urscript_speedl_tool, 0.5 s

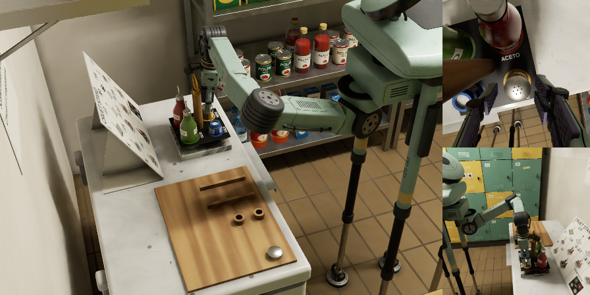R -90 1064 1513, -13 99 -1, -5 0 100, 54. Camera 1181, -3 64 77, 100 4 0

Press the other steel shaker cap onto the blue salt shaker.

speedl(in_tool([-0.078, -0.166, -0.102, -0.05, 0.02, 0.32]), a=5)
rq_move(139)
